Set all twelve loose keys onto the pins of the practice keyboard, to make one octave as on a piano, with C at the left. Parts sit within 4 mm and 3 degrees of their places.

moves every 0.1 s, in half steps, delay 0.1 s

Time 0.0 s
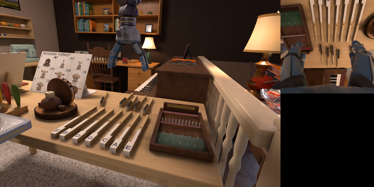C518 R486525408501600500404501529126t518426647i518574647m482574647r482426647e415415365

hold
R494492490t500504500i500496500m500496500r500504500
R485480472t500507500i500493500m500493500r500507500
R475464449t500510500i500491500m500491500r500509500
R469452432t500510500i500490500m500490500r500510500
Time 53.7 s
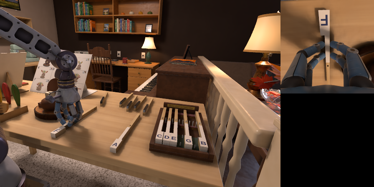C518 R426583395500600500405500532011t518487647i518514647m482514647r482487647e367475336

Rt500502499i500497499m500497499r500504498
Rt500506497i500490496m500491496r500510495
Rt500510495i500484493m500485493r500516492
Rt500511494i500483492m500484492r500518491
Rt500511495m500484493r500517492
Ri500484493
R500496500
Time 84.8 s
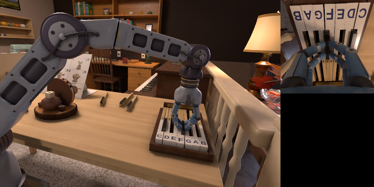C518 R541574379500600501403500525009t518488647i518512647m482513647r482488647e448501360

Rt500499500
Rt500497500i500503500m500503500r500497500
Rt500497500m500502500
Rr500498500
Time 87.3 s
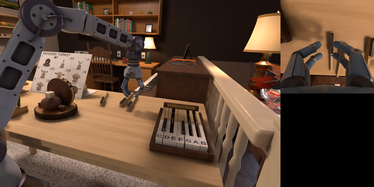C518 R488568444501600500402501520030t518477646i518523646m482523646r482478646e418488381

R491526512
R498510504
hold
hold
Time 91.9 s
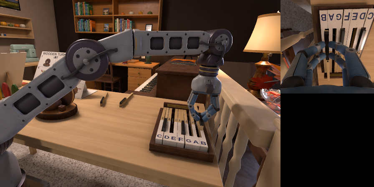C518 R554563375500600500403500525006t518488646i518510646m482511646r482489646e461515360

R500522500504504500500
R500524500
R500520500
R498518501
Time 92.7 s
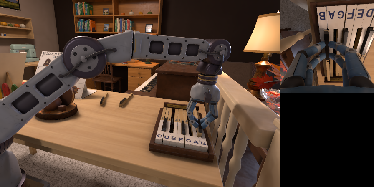C518 R554571375500600502404500527006t518488646i518510646m482511646r482489646e460513359

R500514500
R500508500
hold
hold
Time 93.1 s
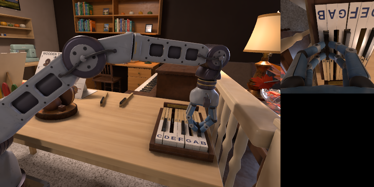C518 R554574375500600502404500526006t518488646i518510646m482511646r482489646e460513359

R500500500t500506498i500489496m500487495r500513495
Rt500502499i500496499m500496498r500505498
Rt500499500i500501500m500501500r500499500
R500500500
hold
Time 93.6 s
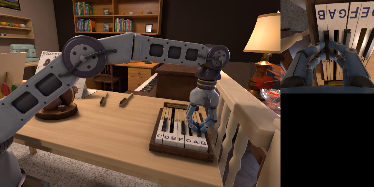C518 R554574375500600502404500526009t518487646i518512646m482513647r482487647e460513359

Rt500499500i500501500m500500499r500499500
Rt500498500i500502500m500502500r500498500
Rm500502500
hold
hold
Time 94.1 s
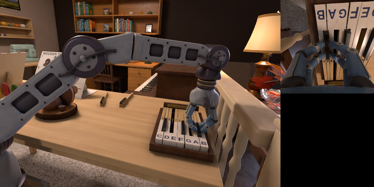C518 R554574375500600502404500526013t518485646i518514646m482515646r482486647e460513359

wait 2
R498478504t500497500i500503500m500503500r500497500
R490456511t500493500i500508500m500507500r500492500
R469452533m500507500
R447466559i500506500
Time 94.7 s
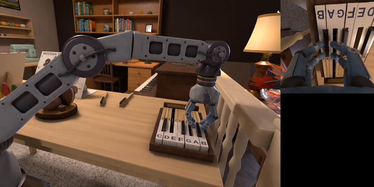C518 R553570376500600502404500527019t518482646i518517646m482517646r482483647e459512360

R430480577m500503500
R425492580t500499500r500499500
R425498580
R426500582498500501500
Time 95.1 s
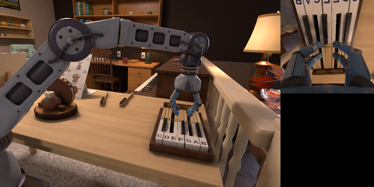C518 R540565390501600502404500526029t518478646i518522646m482523646r482478647e448502365

R426500582
R426500582
R425500580
R425500580
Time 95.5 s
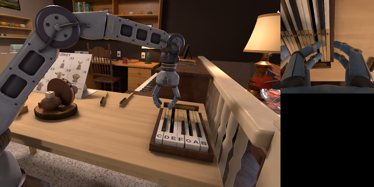C518 R525565407501600501404500526030t518477646i518523646m482523646r482477647e437495370

R426498582
R428500580
R426500582
R426500582498498501500
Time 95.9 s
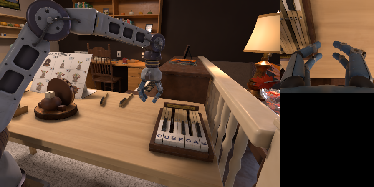C518 R509565424501600501404500526030t518477646i518523646m482523646r482477647e428490375

R426498582
R428502580
R426500582
R428504580
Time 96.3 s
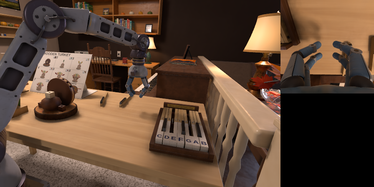C518 R494565440501600500403501526030t518477646i518523646m482523646r482477647e421489381

R430512577
R436524568
R456534546
R476538526
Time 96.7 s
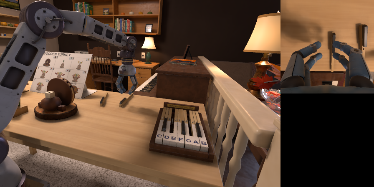C518 R479567456501600500403501526030t518477646i518523646m482523646r482477647e416489387

R492526510
hold
hold
hold
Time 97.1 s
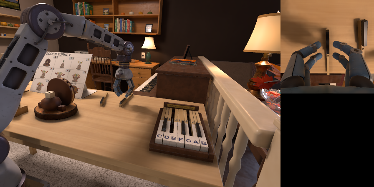C518 R476573460500600500403500526030t518477646i518523646m482523646r482477647e415490389

R498514501t500501500i500499500m500499500r500502500
R497528502t500504500i500496500m500495500r500505500
R498534501r500505500
R500530500t500504501i500496501m500495500r500505500
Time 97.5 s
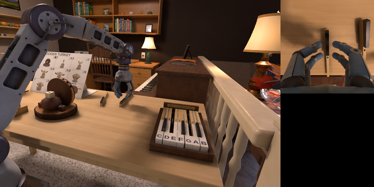C518 R476576460500600501403500526025t518480646i518521646m482520647r482480647e415490390

R499524498t500504501i500496501m500495500r500506500
R500516500t500504500i500495500m500495500r500505500
Rt500506500i500494500m500495500r500506500
Rt500506500i500494500m500495500r500506500
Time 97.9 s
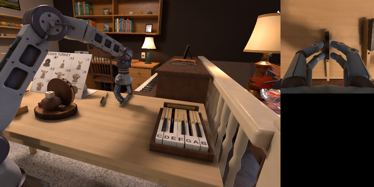C518 R476581460500600501403500526015t518485647i518516647m482515647r482486647e416491390

Rt500505500i500495500m500495500r500506500
Ri500499500m500499500r500501500
Rt500505498i500492497m500493497r500508497
Rt500509496i500486494m500487494r500514493
R500502500498502501500t500512494i500481491m500482491r500519490
Rm500483492r500518491
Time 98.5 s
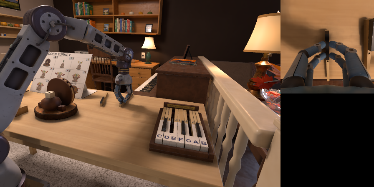C518 R476581460500600501403500526007t518489647i518512647m482512647r482489647e416491391

R500500500500500500500i500483492r500517492
hold
R500496500
R500480500
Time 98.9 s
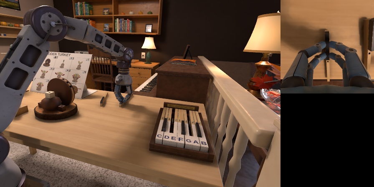C518 R476581460500600500403500526006t518490646i518512647m482512646r482490647e416491391

R500458500
R504430495
R509414485
R526414463
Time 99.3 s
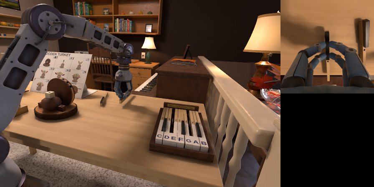C518 R476573460500600500403500526006t518490646i518512647m482512646r482490647e415490389

R542434439
R556460420
R563484411
R565498408
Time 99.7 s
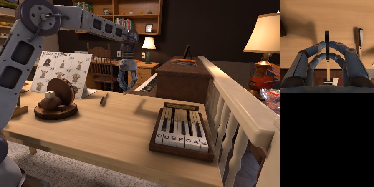C518 R484559448500600500403500526006t518490646i518512647m482512646r482490647e416487382

R564500406
R564500406
R565500408
R565500408
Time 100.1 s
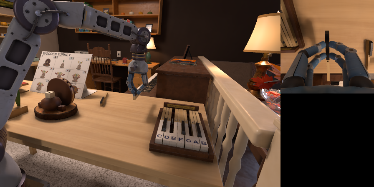C518 R497559429500600500403500526006t518490646i518512647m482512646r482490647e420486375

R565500408
R565500408
R565500408500498500500
R565500408
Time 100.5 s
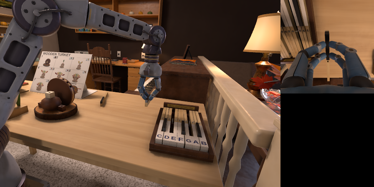C518 R511558410500600500403500526006t518490646i518512647m482512646r482490647e425487369

R565502408
R564506410
R559514416
R544522438
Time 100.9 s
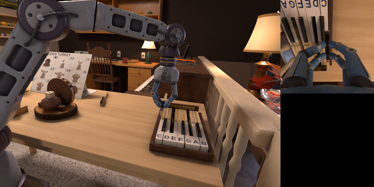C518 R524559391499600500403499525006t518490646i518512647m482512646r482490647e434491363

R526526463
R513518483
hold
R500500500
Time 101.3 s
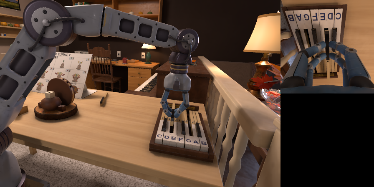C518 R531564381499600500403499525006t518490646i518512647m482512646r482490647e439494360

hold
hold
hold
R500510500502500499500
R502520499
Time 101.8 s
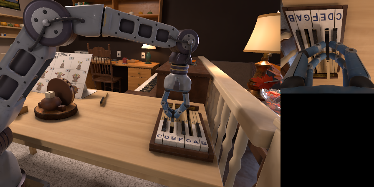C518 R531564381500600500403500525006t518490646i518512647m482512646r482490647e439494360

R502522499
R500518500
R500514500
R500514500498500501500
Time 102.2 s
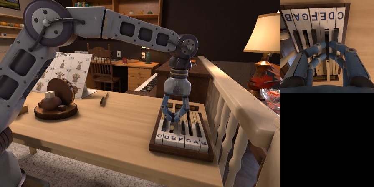C518 R531567381500600500403500525006t518490646i518512647m482512646r482490647e439494360

R500516500497500502500
R499516503496500500500
R499514503496500500500
R501510502
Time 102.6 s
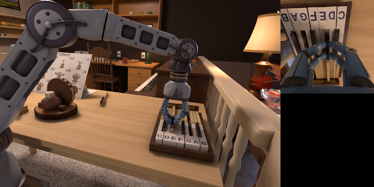C518 R531571381499600498403500525006t518490646i518512647m482512646r482490647e440495361

R501506502498500501500
R500502500
hold
hold
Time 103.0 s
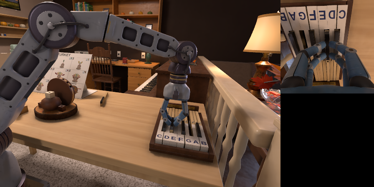C518 R531572381499600497403500525006t518490646i518512647m482512646r482490647e441495362

Rt500508497i500487495m500487495r500512495
Rt500503499i500495498m500496498r500504498
R500502500t500499500i500501500m500501500r500499500
hold
Rt500499500
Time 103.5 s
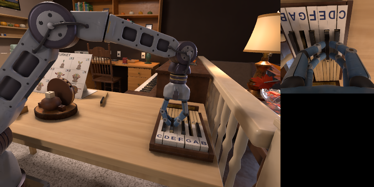C518 R531572381499600497403500525008t518489647i518513647m482513647r482489647e441495361

Ri500501500m500501500r500500499
Rt500497500i500503500m500503500r500497500
Rt500497499
Rr500497500
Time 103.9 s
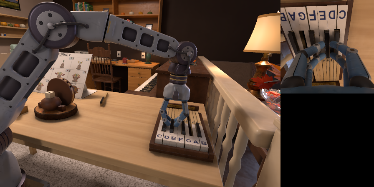C518 R531572381499600497403500525013t518486647i518515647m482515647r482487647e441495361

Rt500499500m500500499
Rm500499500
Ri500499500
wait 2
R496478505t500496500i500503500m500503500r500496500
R485460514t500493500i500507500m500507500r500493500
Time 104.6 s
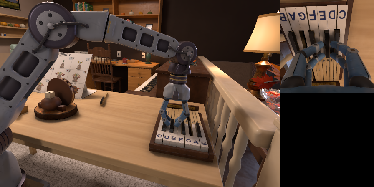C518 R531572381499600497403500525015t518485647i518516647m482515647r482485647e441495361

R461460536500498500500t500493500m500507500r500493500
R437476558500496500500
R422488572500494500500
R420496576500492500500
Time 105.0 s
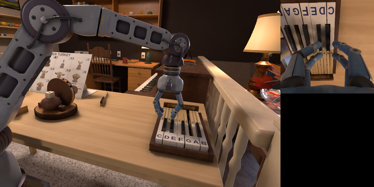C518 R524566388499600497403500524029t518477647i518522647m482522647r482478647e434491363

R420500576501492502500
R419498574501492502500
R419500574503492501500
R417500575503490501500
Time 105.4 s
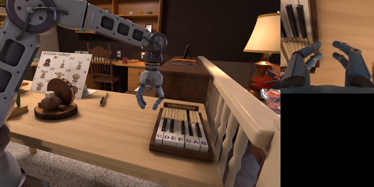C518 R507565404499600497402500519030t518477647i518522647m482523647r482477647e423486367

R418500577503490501500
R420498576500490500500
R419500574500490500500
R419500574503490501500
